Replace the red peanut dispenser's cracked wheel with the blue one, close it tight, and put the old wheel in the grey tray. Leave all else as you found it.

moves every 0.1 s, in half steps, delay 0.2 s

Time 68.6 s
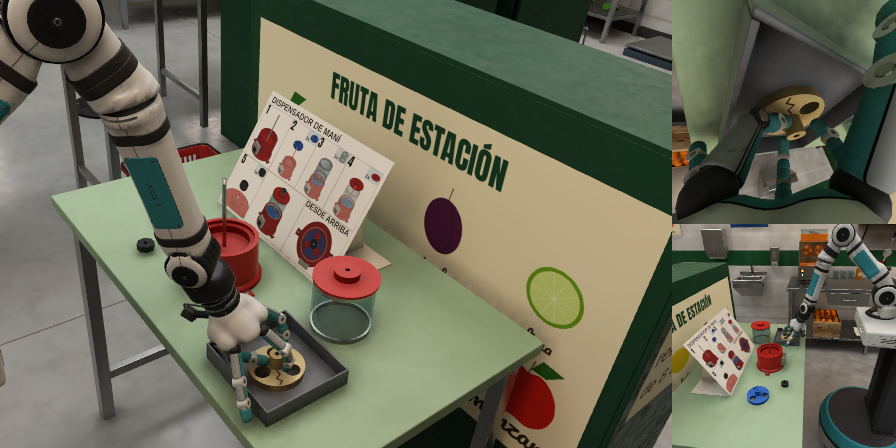C532 R488702456545589508588455516045t500503639i612464629m527536647r473536647l388464630e426552433

R487452494504498502500
R484438497507494503500
R480436504509490504500
R470434522507484503500
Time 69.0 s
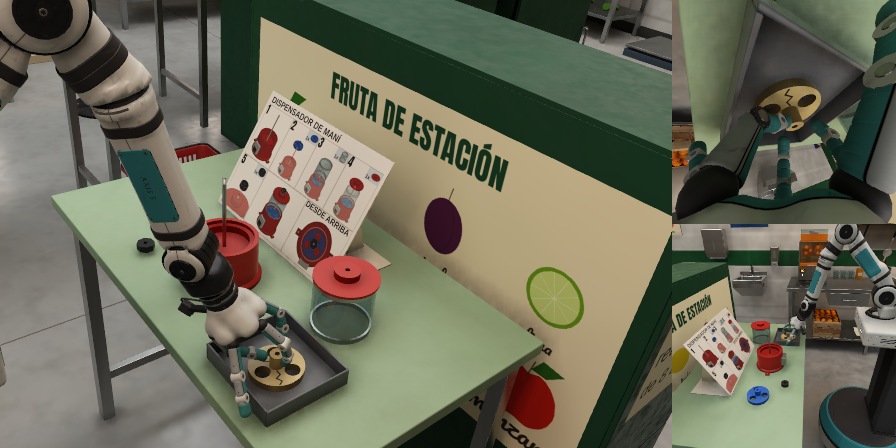C532 R487697455544589510588455517045t500503639i612464629m527536647r473536647l388464630e422548430

R459434541504478502500
R454440556502474501500
R454450562500474500500
R453454569498472499500
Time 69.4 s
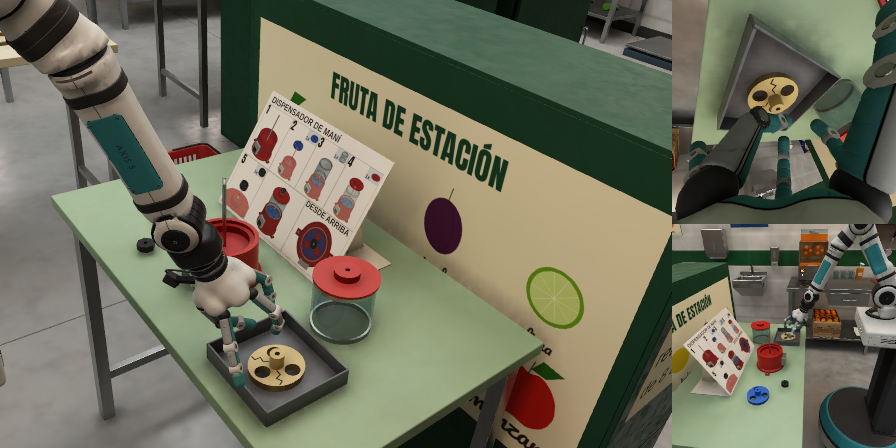C532 R480683460541589519586456525045t500503639i612464629m527536647r473536647l388464630e409539425

R448450580496470498500
R441448590495468497500
R440450593496468498500
R439456595498466499500
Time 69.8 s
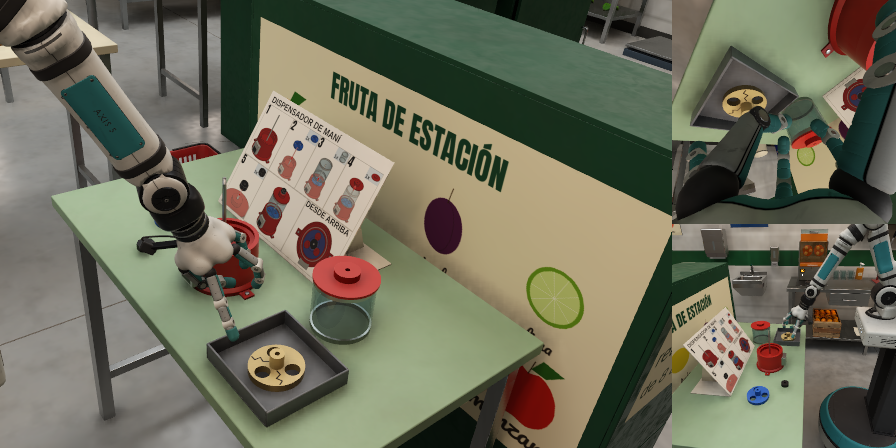C532 R470673475536589526579455543045t500503639i612464629m527536647r473536647l388464630e398535424

R439458595499466497500
R439460595499466497500
R439464595498468499500
R440468598500468500500
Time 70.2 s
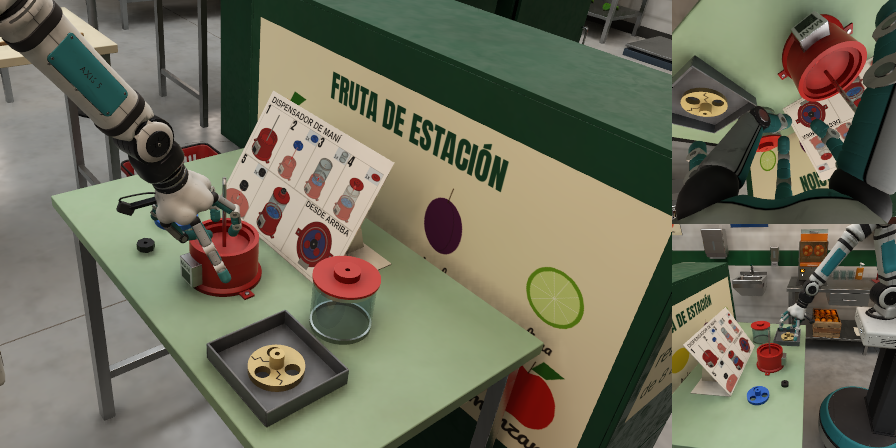C532 R456663496531589532565455562045t500503639i612464629m527536647r473536647l388464630e389533424

R441474599500468500500
R442482601500466500500
R443492604502466501500
R447506601502468501500
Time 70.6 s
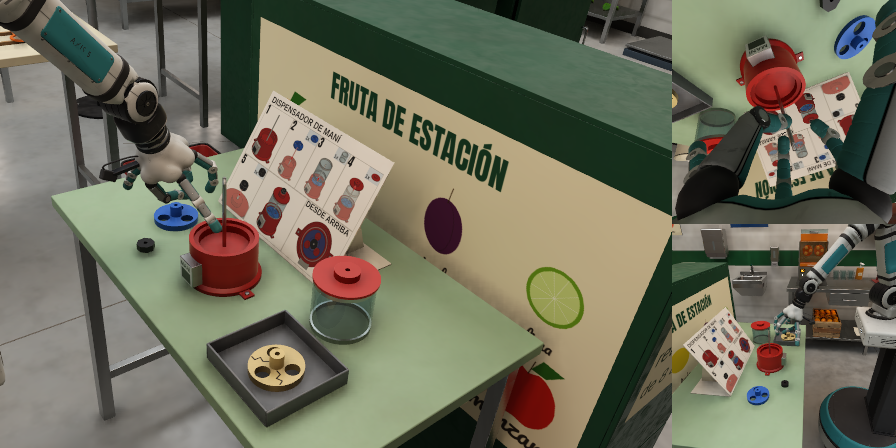C532 R443657517524590537548456576045t500503639i612464629m527536647r473536647l388464630e387533428

R451522601502470501500
R456542596502470501500
R465562590504472502500
R476580577504478502500
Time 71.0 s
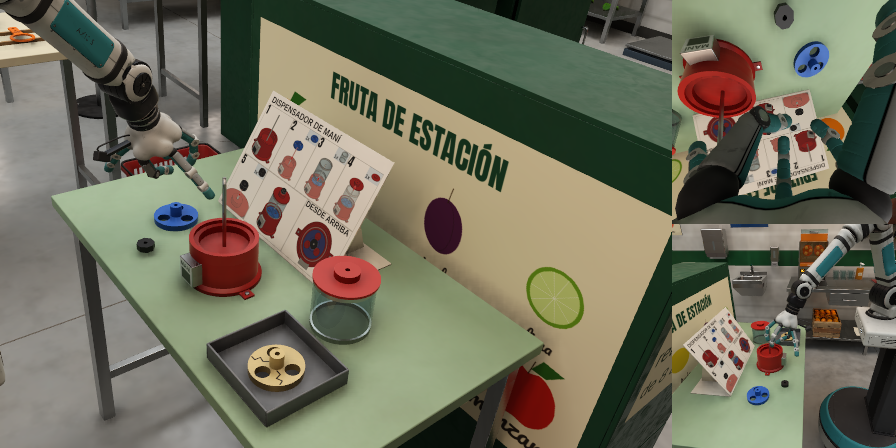C532 R431658539515590541528456585045t500503639i612464629m527536647r473536647l388464630e389538441

R486592564504482502500
R494588548504486500500
R500572529503490499500
R502546514
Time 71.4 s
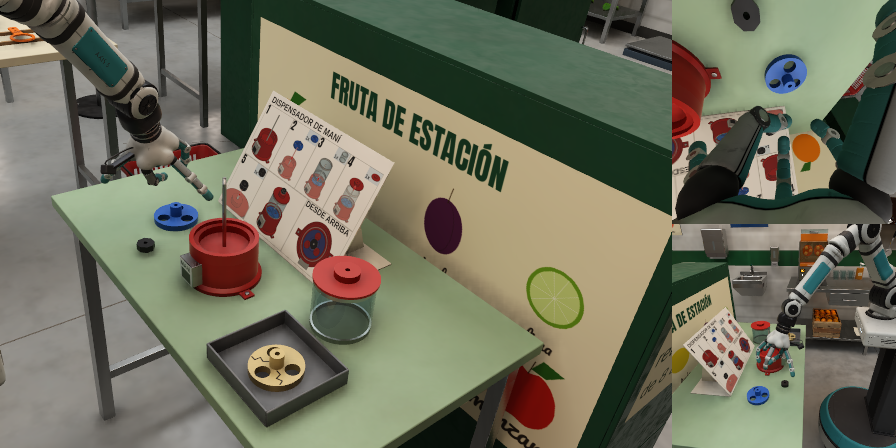C532 R425674557507590544514456589045t500503639i612464629m527536647r473536647l388464630e393549458

R503520503
hold
hold
hold
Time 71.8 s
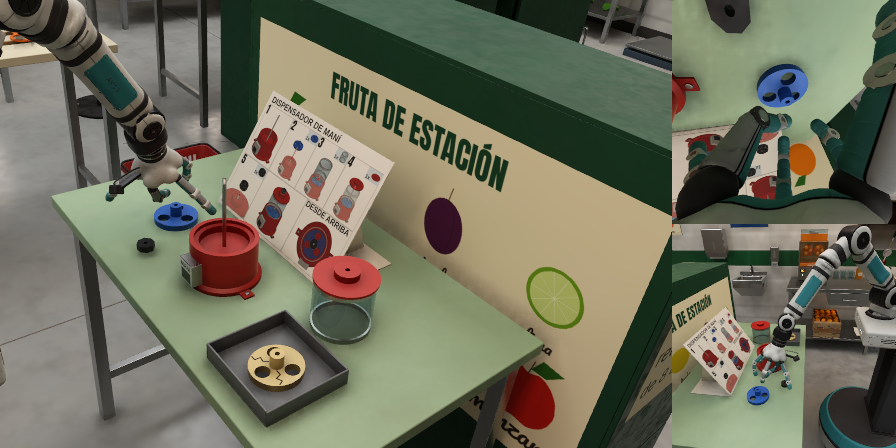C532 R425685561505589545509455589045t500503639i612464629m527536647r473536647l388464630e396557466

R503518503
R507540510
R507554514
R506552516
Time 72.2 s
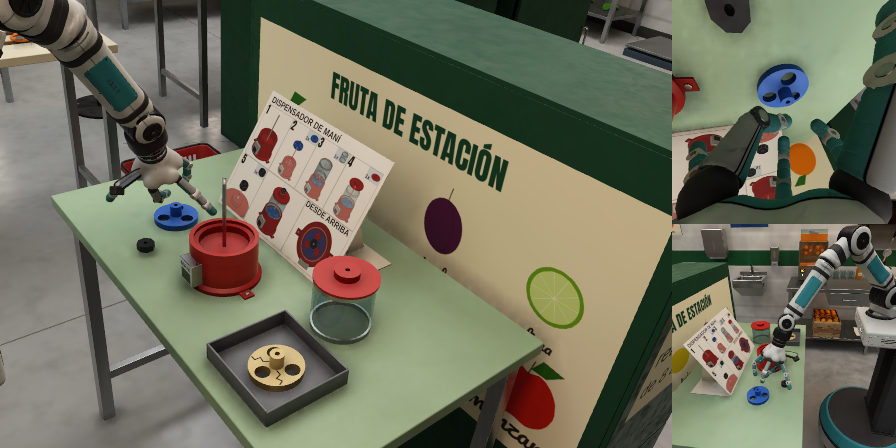C532 R425687562505589545510455589045t500503639i612464629m527536647r473536647l388464630e396558467

R503544512
R501534507
R501524507
R500520504
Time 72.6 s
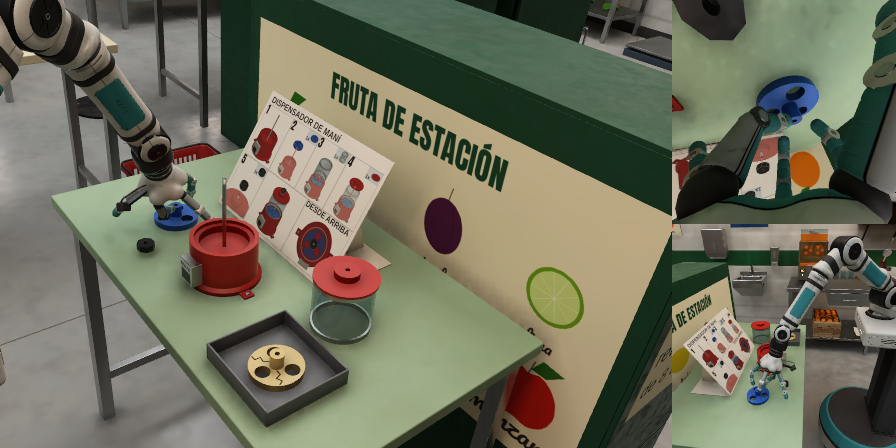C532 R426698565505589545510455589045t500503639i612464629m527536647r473536647l388464630e399566473

R499510502
hold
hold
hold
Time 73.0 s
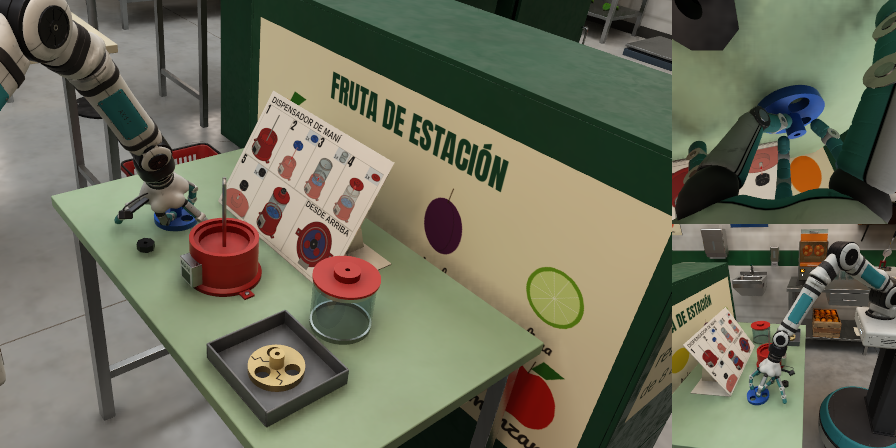C532 R426703567505589545510455589045t500503639i612464629m527536647r473536647l388464630e399570476

Rm494492500r506492500
Rm496495502r504495502
Rm496495502r504495502
Rm495494501r505494501
Rm494492500r506492500
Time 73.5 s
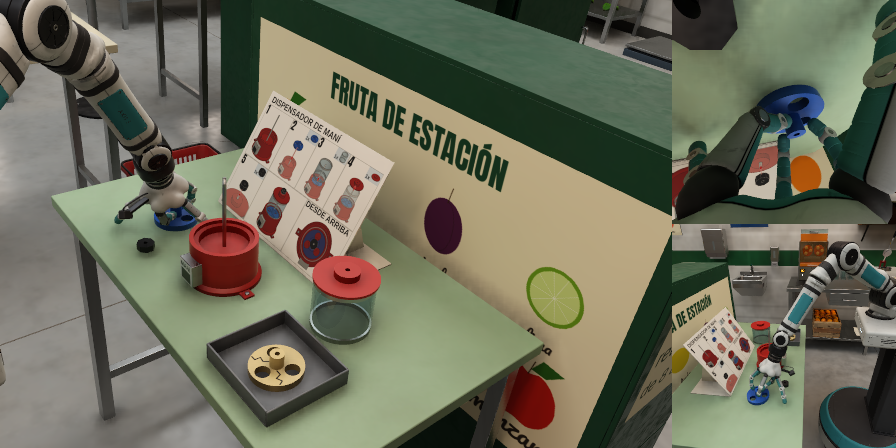C532 R426703567505589545510455589038t500503639i612464629m523532647r477532647l388464630e399570476

Rm494491499r506491499
Rm493491498r507491498
Rm492491497r508491497
Rm493494498r507494498
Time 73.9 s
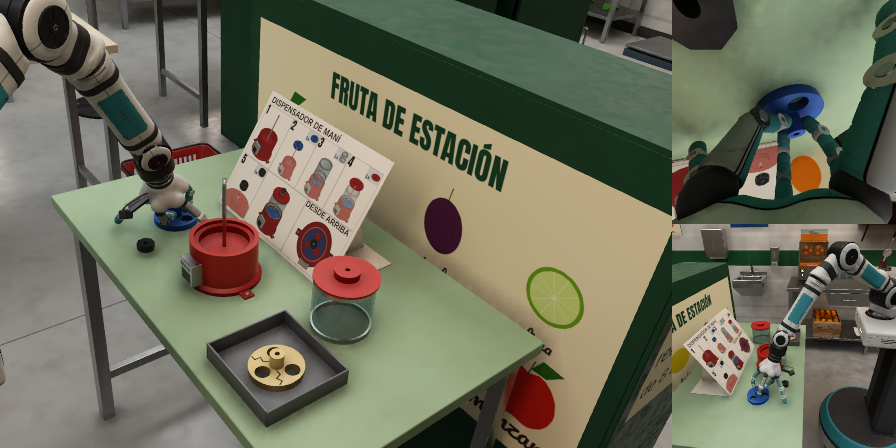C532 R426703567505589545510455589027t500503639i612464629m519525649r481525649l388464630e399570476

Rt500499501r507496498
Rt500498503m493496498r507498498
Rt500497504
R500498496t500497503
R500478496
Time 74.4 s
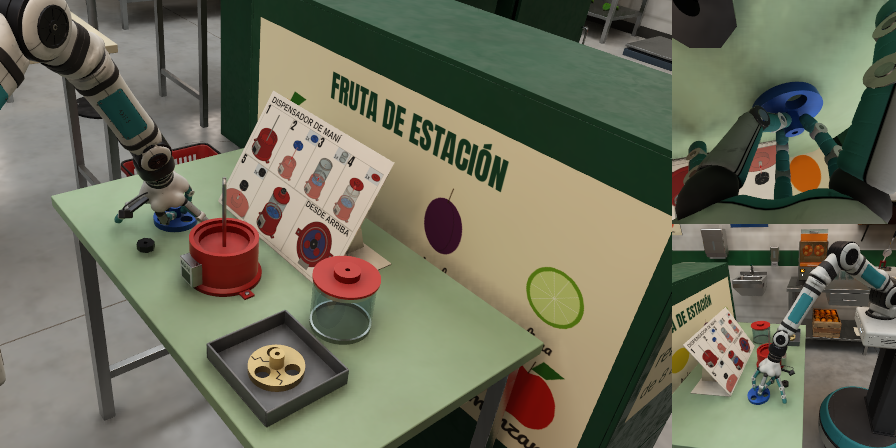C532 R426703567505589545510454589021t500501641i612464629m518521649r482520649l388464630e399570476

R500454496t500505494
R501422498500502500500t500507492m493498498
R502402496500504500500t500505494m493499499
R503390493500506500500t500501498m493500499
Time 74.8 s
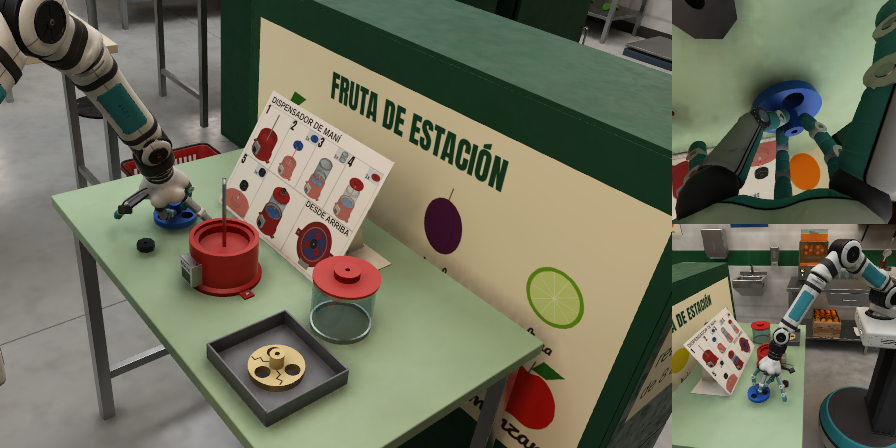C532 R426698567505589545510455589020t500499643i612464629m518520648r482520649l388464630e399567474

R505386489500508500500t500498501
R509382484500510500500t500498502
R512384479500510500500
R518388471500512500500t500501500
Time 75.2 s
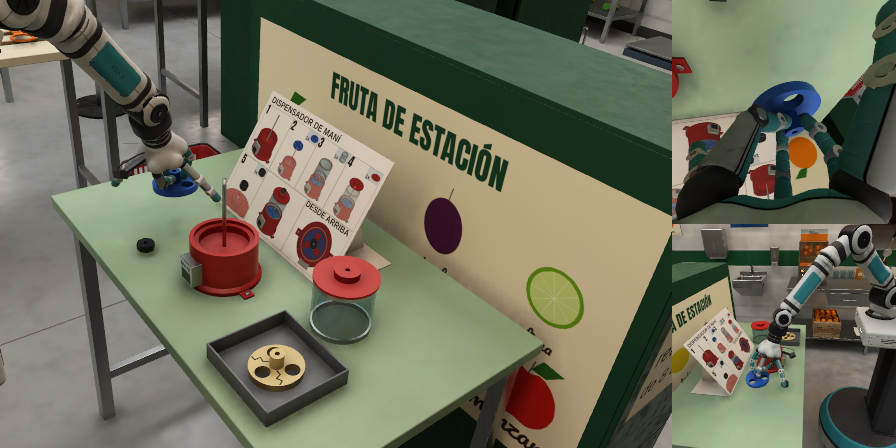C532 R427676566507589545513454588021t500501639i612464629m518520649r482521649l388464630e395554464

R525392461500516500500t500501499
R533404447500518500500t500501498
R540420437500518500500
R548444423499520502500t500501499
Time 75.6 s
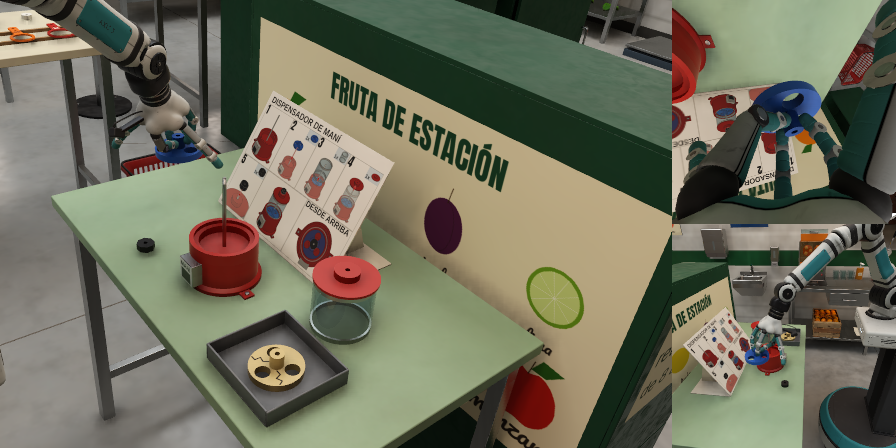C532 R431652560512589544522454586021t500501640i612464629m518520649r482521649l388464630e391544451

R555466413500524500500t500502498
R560484407498526499500
R561494405498526499500
R558502408500526500500
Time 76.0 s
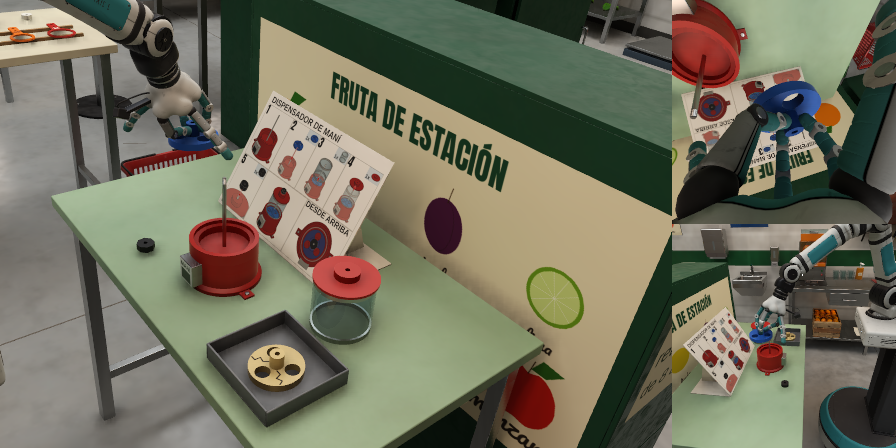C532 R442640544518589542535454582021t500502638i612464629m518520649r482521649l388464630e389537437

R551504418500524500500
R537508438500518500500
R525510461498512499500
R511506481
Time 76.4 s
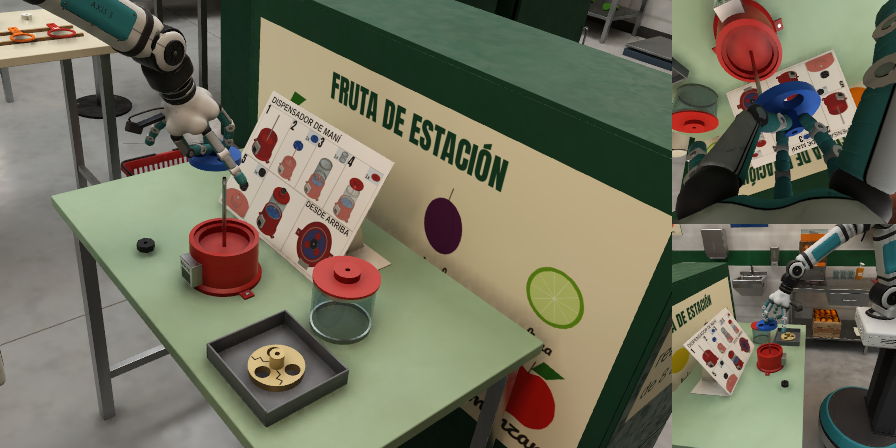C532 R455640525525589538550454574022t500502637i612464629m518520649r482521649l388464630e388534428

hold
hold
R499496497
R501498498503502499500
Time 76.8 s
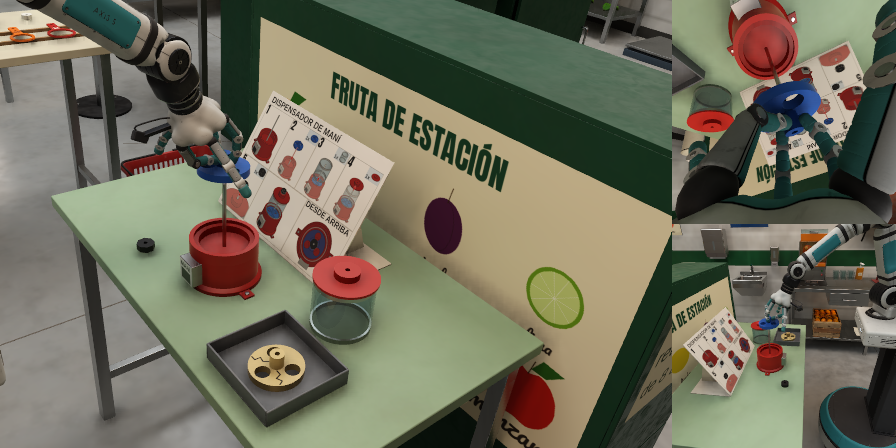C532 R458641520527589536554455571022t500502637i612464629m518520649r482521649l388464630e389533427

R500506500507508499500
R499514502511512501500
R499514502508510502500
R501512498504506500500
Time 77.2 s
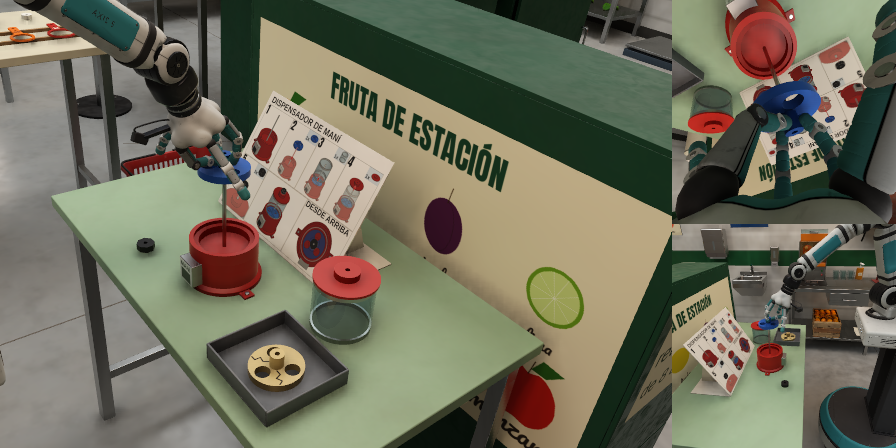C532 R458643521529588538556453568022t500502637i612464629m518520649r482521649l388464630e388533427

R499512497503502499500
R499514497
R499512497
R499510497
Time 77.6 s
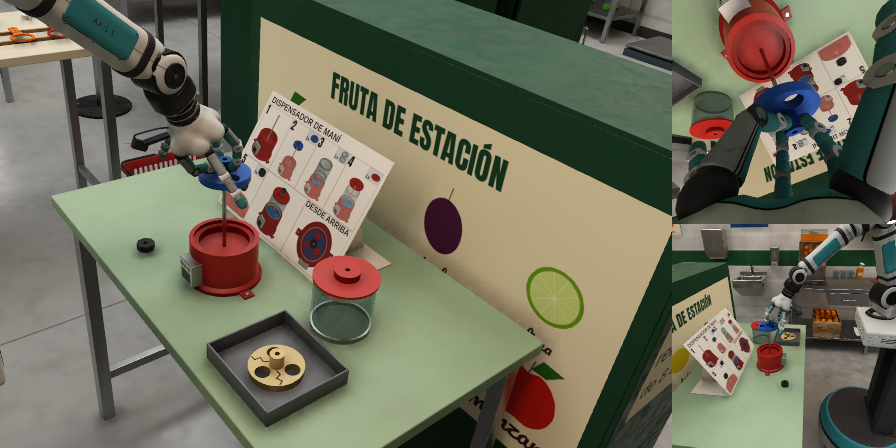C532 R458646521530587539559451564022t500502637i612464629m518520649r482521649l388464630e390534429

R500506496
hold
hold
hold
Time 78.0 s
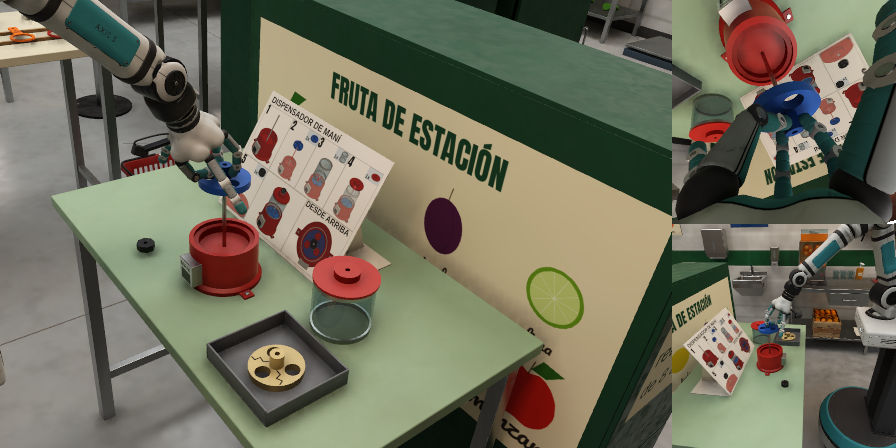C532 R458648521530587539559451564022t500502637i612464629m518520649r482521649l388464630e390534430

R499516497
R499536497
R499548497
R499548497499500502500
R499552497
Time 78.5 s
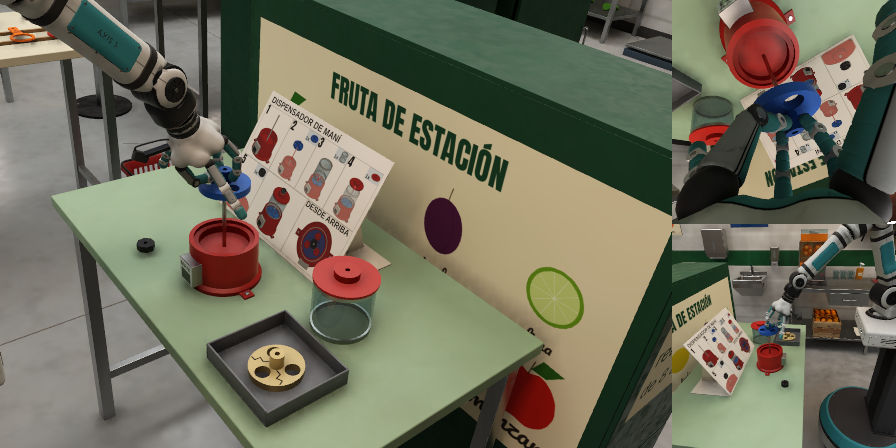C532 R458652521530587539559451564022t500503637i612464629m518520649r482521649l388464630e392535432

R501552498499500502500
R499554497
R499554497497500501500
R499554497
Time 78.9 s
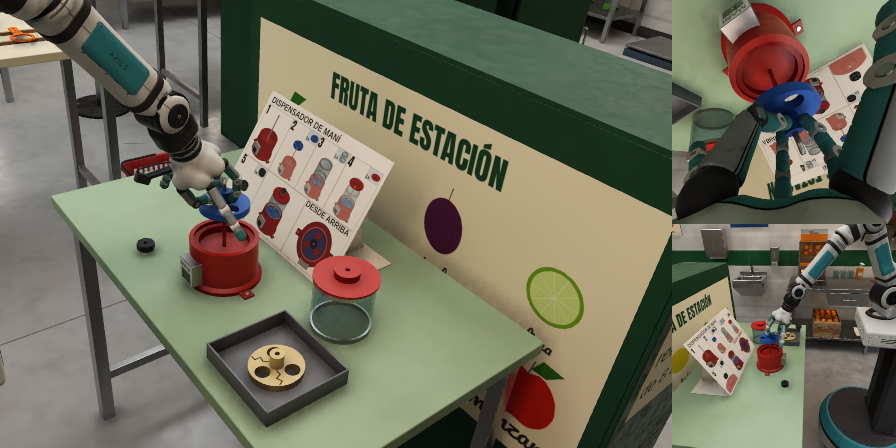C532 R458665521529588538560452565022t500502637i612464629m518520649r482521649l388464630e397540439

R501550498
R500544496
R499534497
R499526497
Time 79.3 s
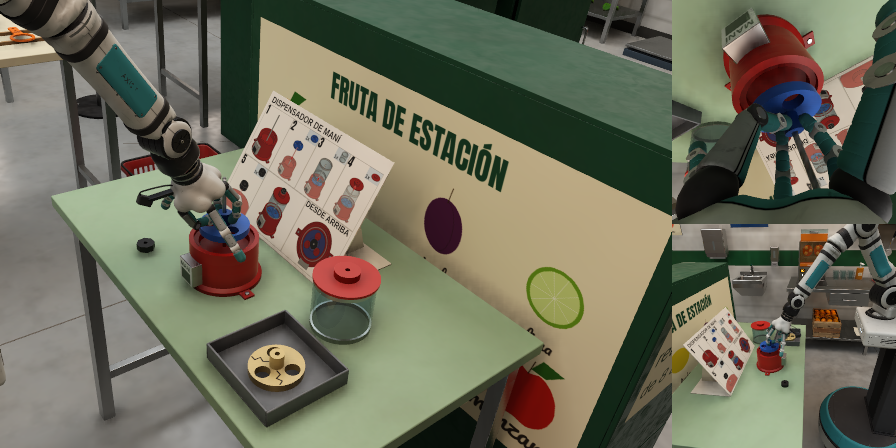C532 R458676521528588537560453565022t500502637i612464629m518520649r482521649l388464630e401543444

R499522497
R501518498
R501516498
R500510496
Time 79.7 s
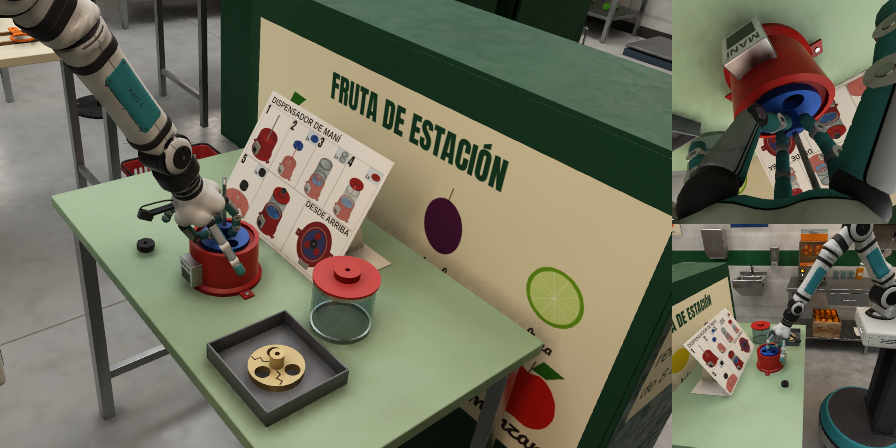C532 R458683521528588537560453565022t500502637i612464629m518520649r482521649l388464630e404546448

hold
hold
Rm506508500r495508500
R499500497m504506499r496506499
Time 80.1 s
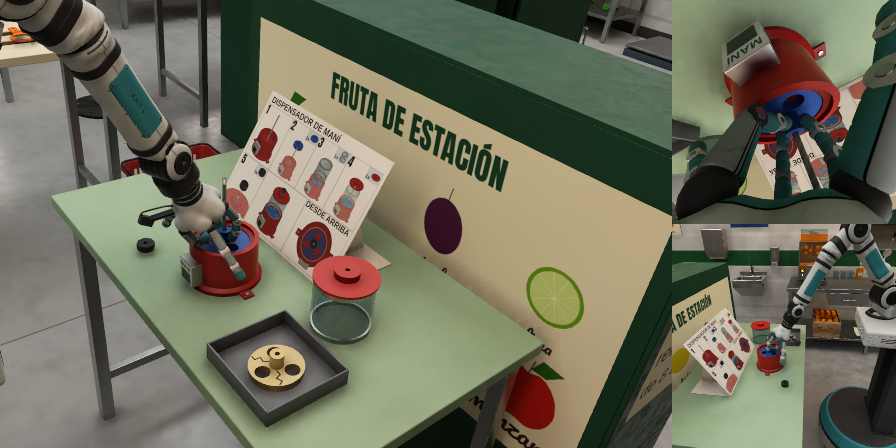C532 R458685521529588538560453565022t500503637i612464629m518521649r482521648l388464630e405547449

Rm504506499r496506499
Rm506508500r494508500
Rm505507501r494507501
Rr496505501
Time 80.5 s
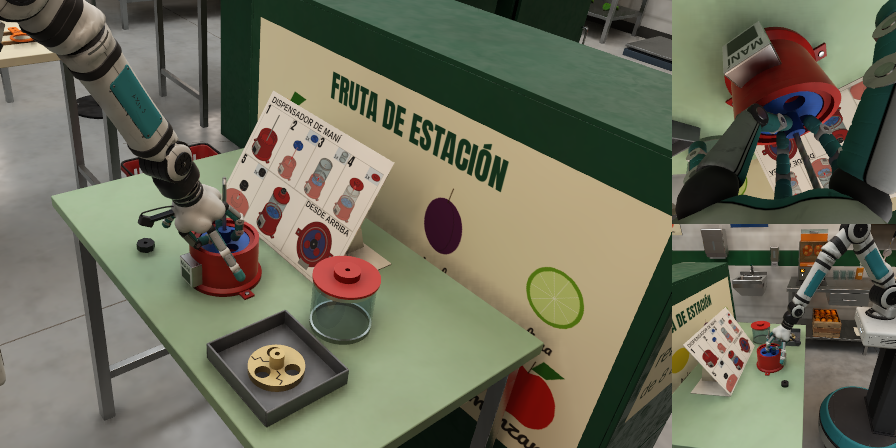C532 R458686521528588537560453565032t500503637i612464629m522527648r478527647l388464630e405548449

hold
Rm500500501r500500501
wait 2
R497478492t500463510i435521519m498501497r502501497l565521519
R492456488t500438508i437521519m500504497r500504497l566521519
R487434481t500451505i451516510m503507498r497507498l549516509
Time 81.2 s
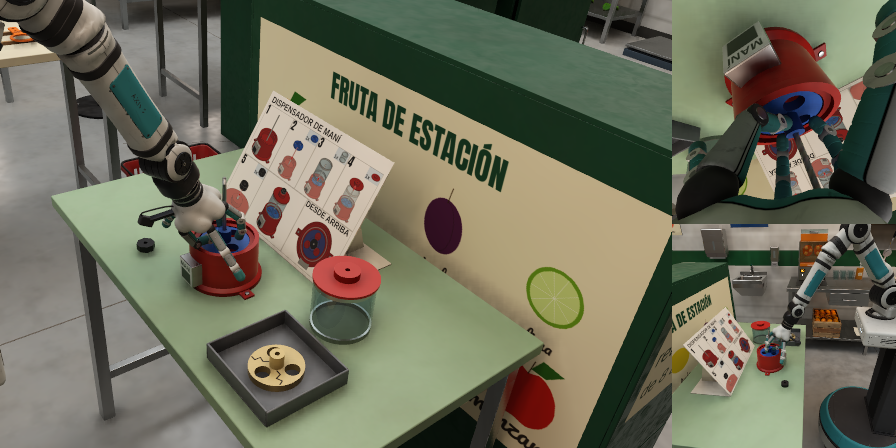C532 R458686521528588537560453565042t500503637i612464629m526532650r473533649l388464630e405547449

R482422476i483505498m506509499r495509499l516505497
R479416473t500484500i499500498m506509499r494509500l502501497
R481406474499500502500t500492501i506498499m507509500r493509500l494498499
R486398469493500506500t500493501i509497500m507510500r493509500l490497500
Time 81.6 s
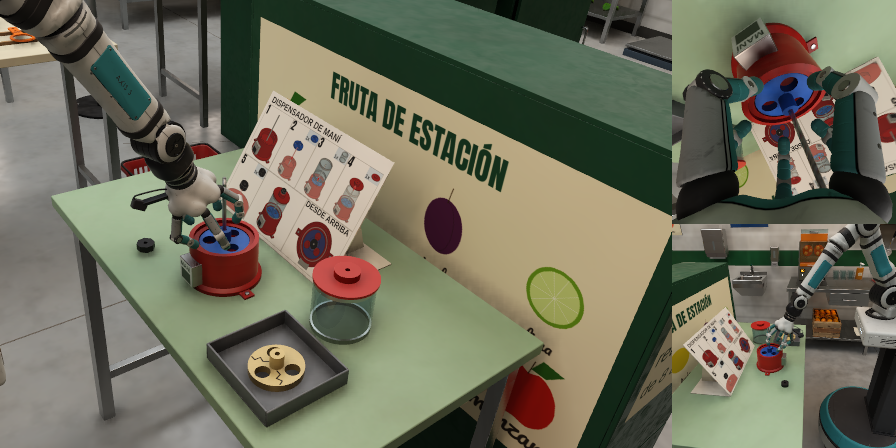C532 R456673518529588537560453565082t500447646i551484648m528538647r472539646l450484648e398540441

R494394466487500509500t500493501i510497500m507510500r493509500l489497500
R509406467484502510500t500491500i511497500m507510500r493510500l489497500
R526426468486506511500t500490500i511497500m507509500r493510500l489496500
R547456469487508509500t500490500i511496500m506509500r493509500l489496500
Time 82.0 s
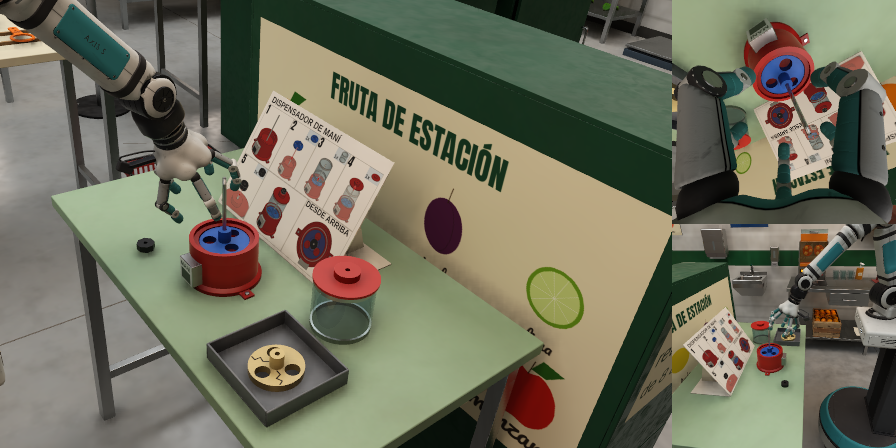C532 R453652512526591533561458567108t500437647i558481647m536550647r464549647l441481647e388533426

R565482473487512509500t500490500i511496500m506509500r494509500l489496500
R585510473487514509500t500490500i509497500m506508500r494508500l491497500
R600528473489516510500t500494500
R609538473489518510500r498502500
